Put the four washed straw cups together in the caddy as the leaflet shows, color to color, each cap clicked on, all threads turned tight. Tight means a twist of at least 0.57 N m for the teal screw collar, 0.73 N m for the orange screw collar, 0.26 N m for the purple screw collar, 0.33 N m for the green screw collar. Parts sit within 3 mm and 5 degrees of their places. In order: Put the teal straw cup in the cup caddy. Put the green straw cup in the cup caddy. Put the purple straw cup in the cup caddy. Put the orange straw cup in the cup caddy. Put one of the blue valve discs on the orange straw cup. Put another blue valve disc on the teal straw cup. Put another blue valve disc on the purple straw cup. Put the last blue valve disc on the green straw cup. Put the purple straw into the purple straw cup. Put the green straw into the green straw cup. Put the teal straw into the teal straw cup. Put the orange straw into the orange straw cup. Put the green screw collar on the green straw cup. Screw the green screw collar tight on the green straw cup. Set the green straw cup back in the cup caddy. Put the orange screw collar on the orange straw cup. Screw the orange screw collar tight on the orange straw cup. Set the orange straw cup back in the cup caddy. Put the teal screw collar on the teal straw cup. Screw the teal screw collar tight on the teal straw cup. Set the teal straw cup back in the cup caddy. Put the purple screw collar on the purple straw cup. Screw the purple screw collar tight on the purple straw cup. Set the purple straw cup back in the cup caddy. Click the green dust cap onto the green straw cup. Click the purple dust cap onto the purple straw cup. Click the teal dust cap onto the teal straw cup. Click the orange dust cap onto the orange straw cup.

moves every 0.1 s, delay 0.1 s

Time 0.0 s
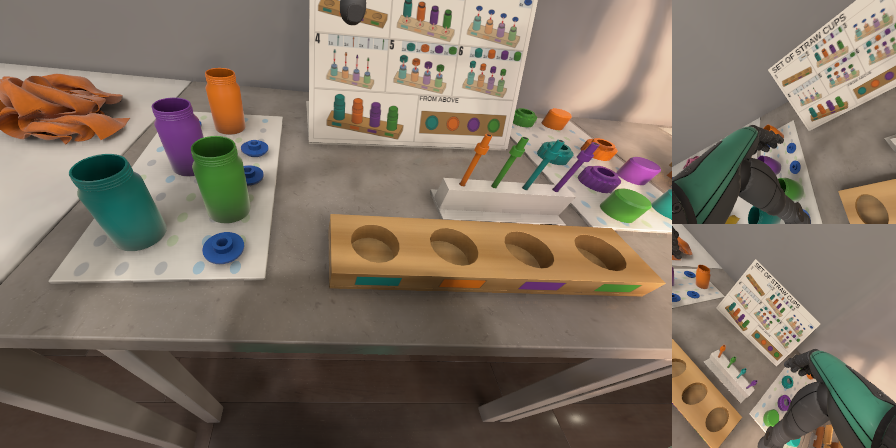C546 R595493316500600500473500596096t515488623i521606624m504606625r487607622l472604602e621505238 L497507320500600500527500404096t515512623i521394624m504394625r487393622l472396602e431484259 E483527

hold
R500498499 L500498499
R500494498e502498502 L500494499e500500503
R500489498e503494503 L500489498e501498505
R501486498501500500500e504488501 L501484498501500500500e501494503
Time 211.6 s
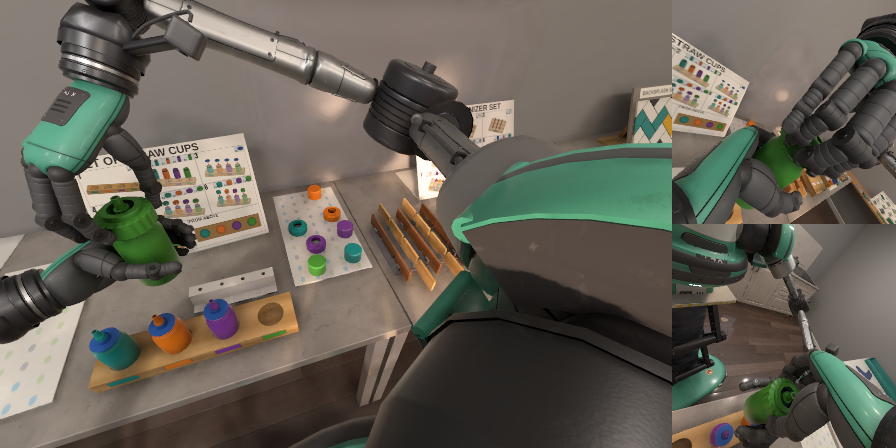C543 R438554314499600500460499408050t515511625i521576626m504578625r487571622l472588609e522534345 L445571317598512513513498401045t515487625i521427625m504426626r488424622l473425609e394573203 E456542

Lt500495500i500505500m500505500r500505500l500505500
Rt501523496i499488497 Lt500495500i500505500m500505500r500505500l500505500
Lt500499500i500505500m500506500r500505500l501500500
Li500505500m500506500r500506500l500499500
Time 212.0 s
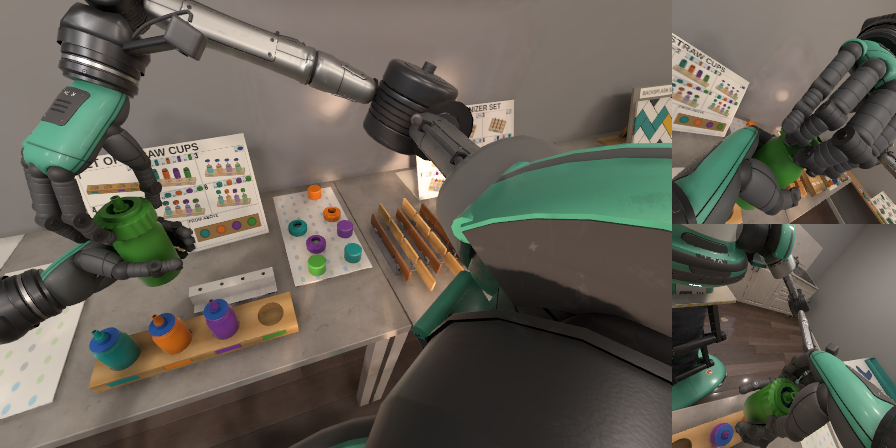C543 R438554314499600500460499408050t515511625i521575625m504578625r487571622l472588609e522534345 L445571317598512513513498401036t515483625i521432625m504432626r488430622l472430609e394573203 E456542

Li500505500m500506500r500506500
Li500503500m500506500r500506500
Li500499500m500506500r500506500
Lm500506500r500506500
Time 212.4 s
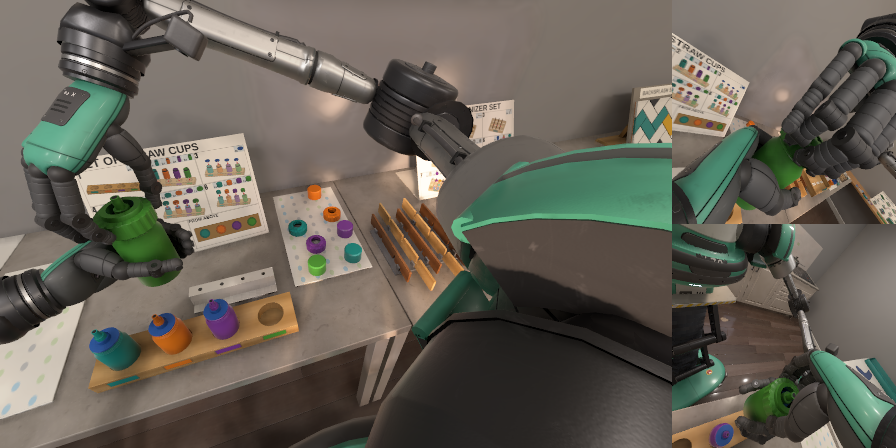C543 R438554314499600500460499408050t515512624i521576625m504578625r487571622l472588609e522534345 L445571317598512513513498401030t515484625i521437626m504439626r488437622l472429609e394573203 E456542

Lm500506500r500506500
Lm500506500r500506500
Lt500490499i500504499m500502499r500501499
Lt501477495i500510497m500503497r500504498l500501500
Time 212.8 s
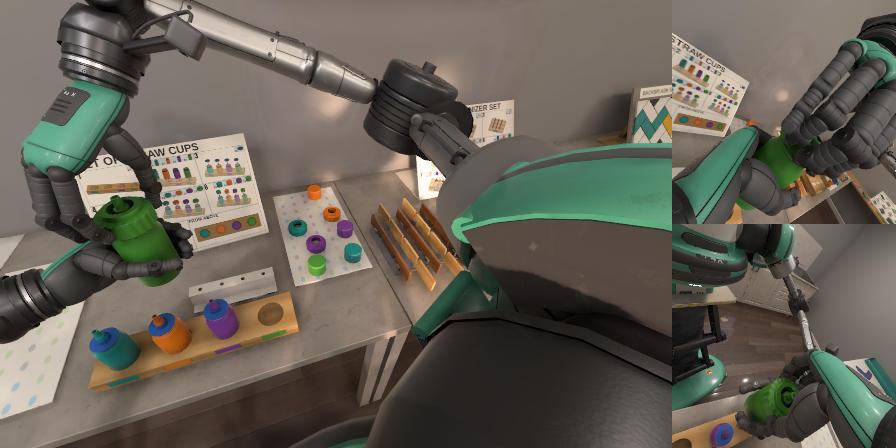C543 R438554314499600500460499408050t515512624i521576625m504578625r487571622l472588609e522534345 L445571317598512513513498401027t515484625i521435626m504447626r488444622l472429609e394573203 E456542

Lt503465490i499516495m500505496r500505498l500502500
Lt503466489i499516494m500506496r500506498l501503500
Lt502473491r501507497l501504500
Lr501507497l501504500
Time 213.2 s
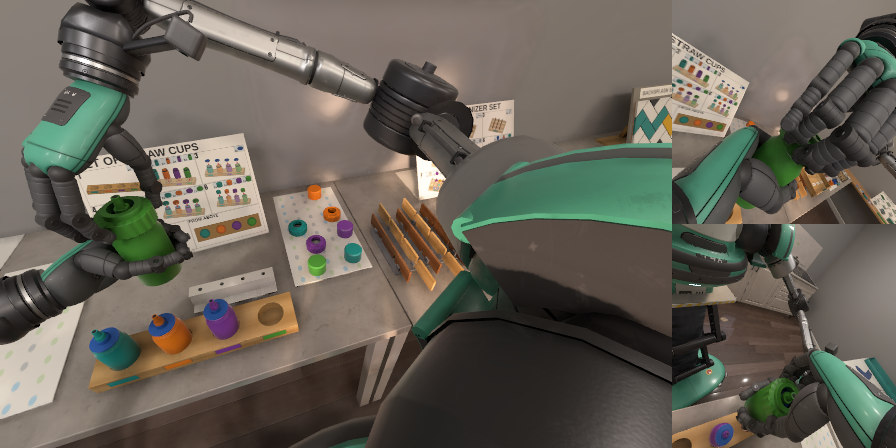C543 R438554314499600500460499409050t515511624i521575625m504578625r487571621l472588609e522534345 L445571317598512513514498401010t516472622i520443622m504452622r488445621l472430609e394573203 E456542

Li500511497m501502500l501504500
Lr501505498l501504499
hold
hold
Rt501521497i499489499m501493498 Lm500502498r500503499l501503500
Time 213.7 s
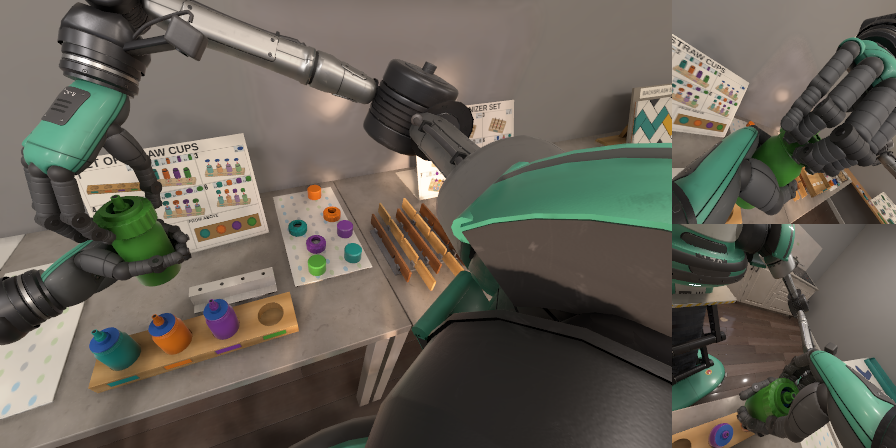C543 R438554314499600500460499409050t515511624i521575625m504578625r487571621l472588609e522534345 L445571317598512514514498401011t516473622i520442623m505452622r488446620l472432609e394573203 E456542

Rt501517498i499491499
R501500499500502500500t500515498i499492499m501494498r501500500
R500500499500513500500t500513499i500493499m501495499 L500500500500499500500
R499499499501527499500t500512499i500494499 L500500501500498500500
R499499498501539499500t502512499e527491503 L500499501499497500500
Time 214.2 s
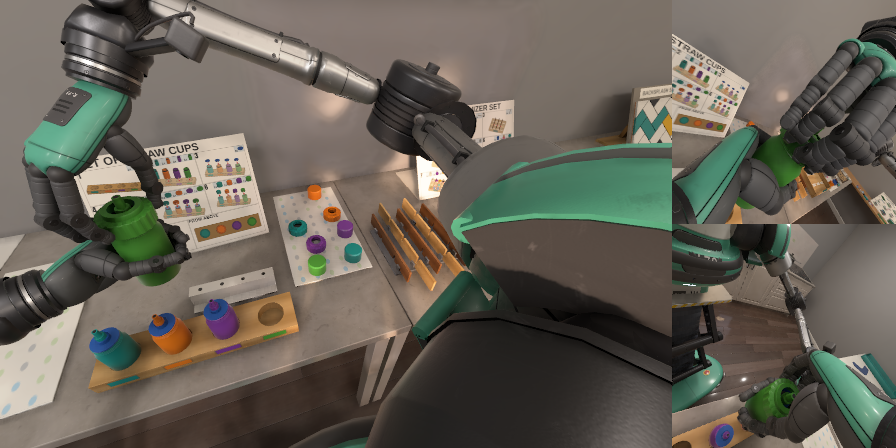C543 R438554314499600499452499412051t514511624i520575625m505578625r488571621l472588609e524534346 L445571317598512514515499401010t516473622i521442623m505452621r488445620l472432609e394573202 E456542

R498499498500547500500t503514499m500495499 L500499500499496500500
R498499498500550500500t504515499 L500499500500496500500
R498500498500551500500t504516499i499493499e516483499 L499500500500496500500
R497500499500551500500m500494499 L498500501499496500500
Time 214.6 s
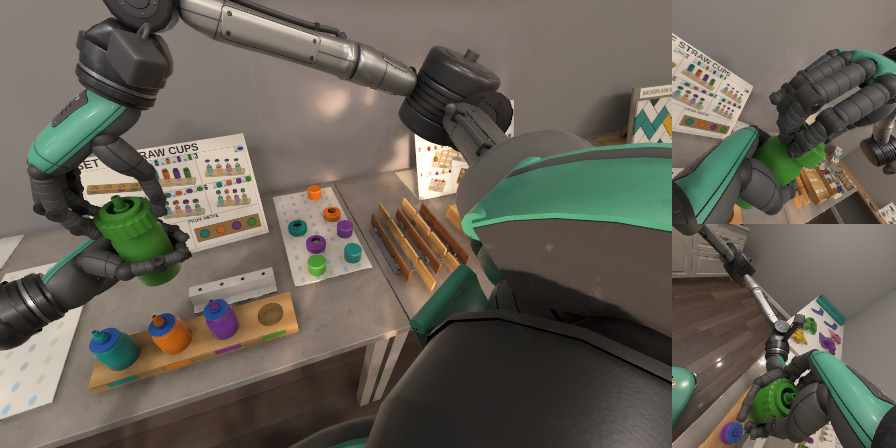C543 R437554314500600500409500459051t514510624i521575625m505578625r488571622l472588609e535530347 L445571318597512519520499402010t516473622i521442623m505452621r488445620l472432609e393573201 E456542

R496499499500551500500 L498499501499496500500t501473492m500501500l502504500
R497500500501551500500e481479496 L499500501499495500500
R497500500501551500500 L499500501499496500500
R497499500500552500500t503514499r500499500 L499500501499496500500
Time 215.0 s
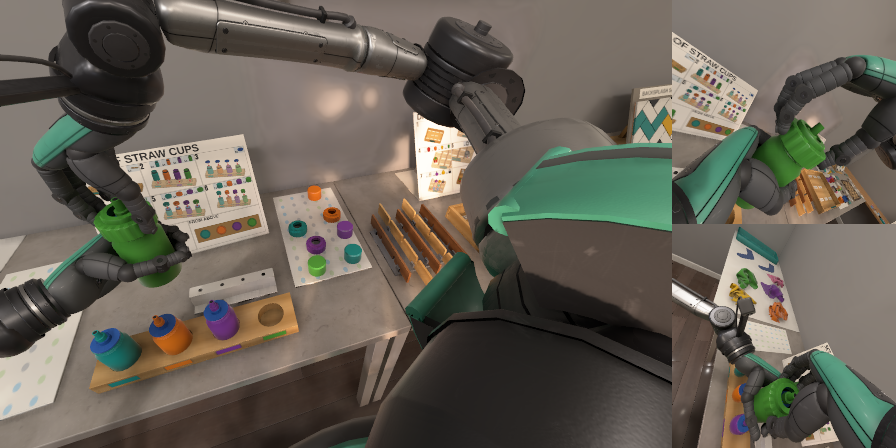C543 R435555314500600501409500542051t514511625i520576625m504578625r488572622l472588609e530520345 L444571318596512527527499404011t515474622i520443623m505452622r488445620l472432609e393572199 E456542

R497499501500550500500t502510499i500494499m500495499e459481488 L499499501500496500500
R498500501501544500500t501503500i500498500m500498500l500501500e463481486 L500499501500497500500
R499500500501535499500t500499500i500501500m500501500r500501500e472477485 L500500501499498500500
R500499500501520499500t500498500m500501500
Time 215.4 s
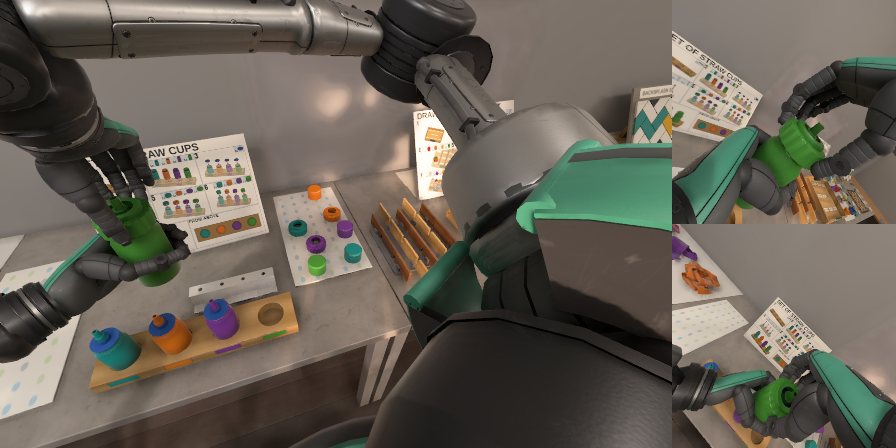C543 R435554315500600500457500590052t514511624i521577625m504579625r488572622l472589609e515512340 L444571319594511532532499405011t515474622i520443623m505452622r488445620l472432609e393571197 E456542

Ri500501500m500501500r500502500l500502499 L501499501
R501499500500502500500t500497500i500502500m500501500r500502500l500503499
Rt500495500i500507500m500505500r501506499l500506498 Li500509497l503504499
Rt501496500i500510500m500507500r501513499l500505498
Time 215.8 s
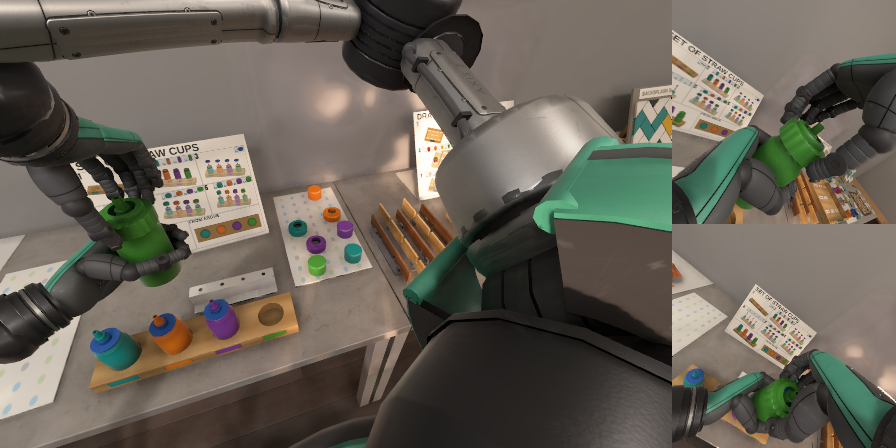C543 R435554315500600501467499595057t514509624i521579625m504582626r487576622l472591609e514511339 L444571319594512532533499406011t515474622i520443623m505452622r488445620l472432609e392571198 E456542

Rt501498500i500508500m500506499r500513499
Rt501500500i500503500m500502500r500508500l501500500
R500500500r500501500l500499500
R501501501499500501500m500499500l500499501
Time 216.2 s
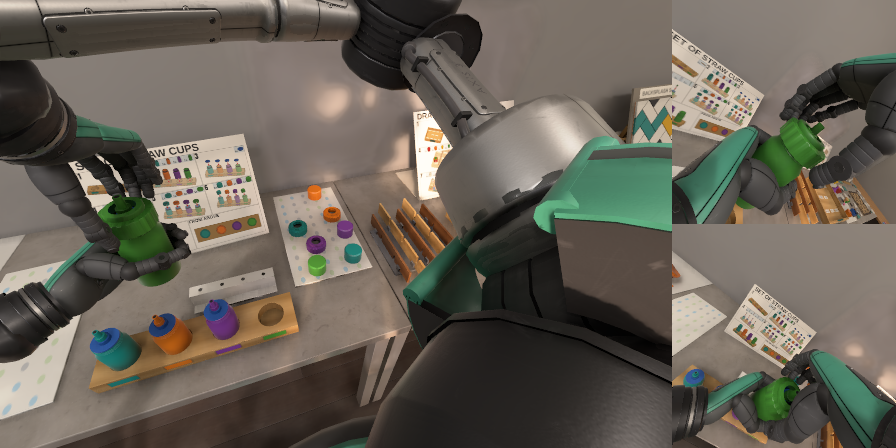C543 R435554315500600501468499595068t515506625i521588626m504588625r488589621l473594608e514511339 L444571319594512532533498405011t515473622i521443623m505452622r488445620l473432609e392570198 E456542

R502501501498500503500l499498501
R503501501498493504500l500497501 L501500499500502500500
R503501500499480502500e523505508 L501499499500505500500
R503500499500467501500 L501499499500509500500
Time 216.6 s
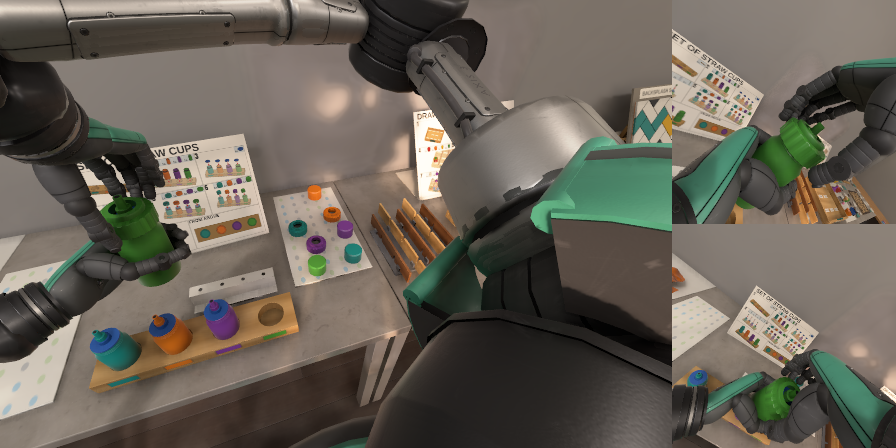C543 R435555315497600498460500592067t515506625i521588626m504588625r488588621l473590609e520512341 L444571319595511530530498405011t515473622i521443623m505452622r488445620l473432609e393571198 E456542

R503499499501458502500 L502500498499513500500
R503499499501453502500 L501500497499514500500
R503500499501451502500e538519507 L501499497500514499500
R503500500501451503500 L500499497500515499500
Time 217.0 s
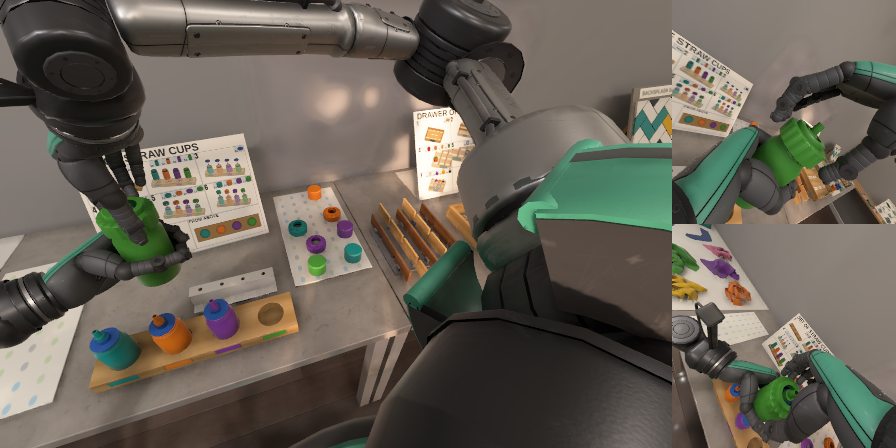C543 R436555314497600498413498549067t515506625i521588626m504588625r488588621l473590609e535520345 L445571317599511512512497401011t515473622i521443623m505452622r488445620l473432609e394574204 E456542

R503499501501451503500 L500499497500515500500
R503500502501451502500 L500499497499514500500
R503500502501451502500 L500500497499514500500e501494520
R502500502501452502500 L499500497500514500500t502474492i499508498m500502499
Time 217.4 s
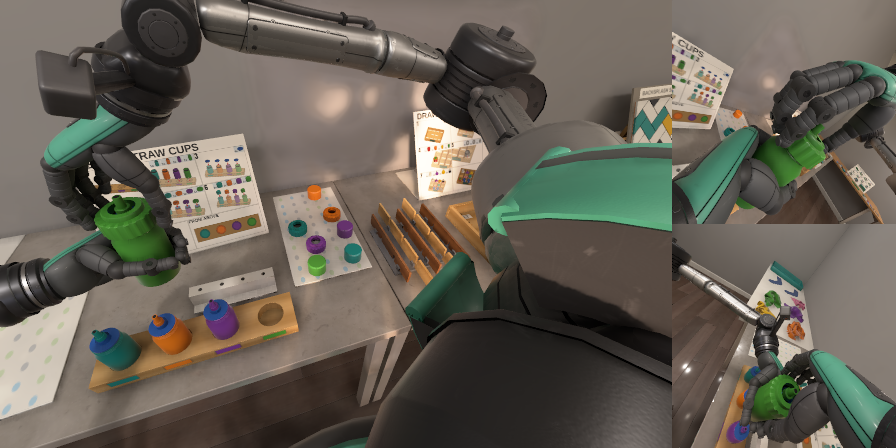C543 R437555315496600498403496478067t515506625i521588626m504588625r488588621l473590609e541528346 L445571315599510490490496401011t515473622i521443623m505452622r488445620l473432609e395573213 E456542

R501500502501451502500 L499500497500514499500
R501500502501451502500e468508500 L500500497499515499500
R501500502501451502500 L499500497499515500500
R501500502501455502500t500504500i500496500m500495500r500495500l500494500 L499499497500513500500
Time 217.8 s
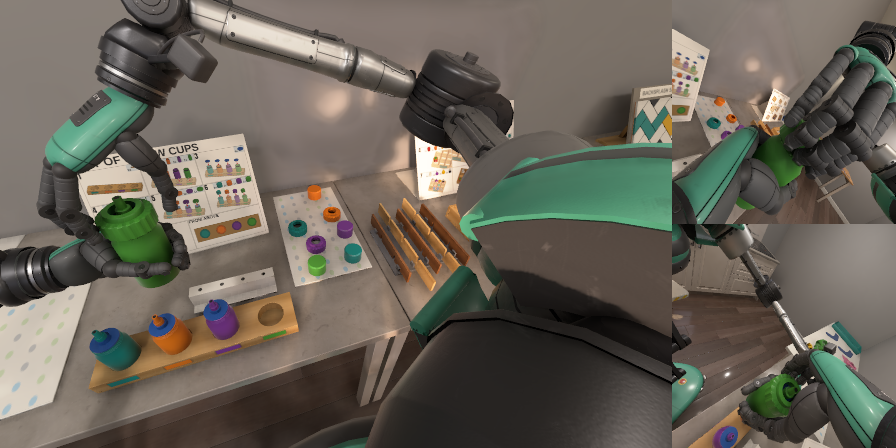C543 R438555316496600496443494418067t515506625i521588626m504588625r488588621l473590609e529532346 L444571313594509468469496405011t516473622i520442623m505452622r488446620l472432609e398571223 E456542

R500501502501461501500 L500499498500511500500
R500500501501473501500t500504500i500496500m500499500r500495500l500494500 L500499498500508500500
Rt500504500i500496500m500502500r500495500l500497500 L500499499t500474492i500510497
R501500500501498500500t500504500i501500500m500502500
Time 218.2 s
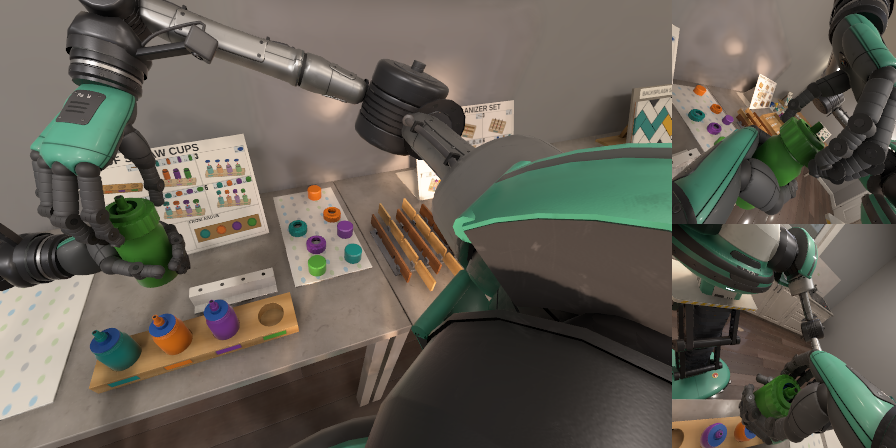C543 R438555316495600495489494401060t515510625i521584626m504586625r488583621l473583609e518534344 L444571311589508455455496411011t516473622i520441623m505452622r488446620l473433609e400569228 E456542

Rt500504500i500501500
Rt500506500i500496500m500497500
Rt501518497i500489499m500493499
Rt502530493i500481498m500489499l500499500
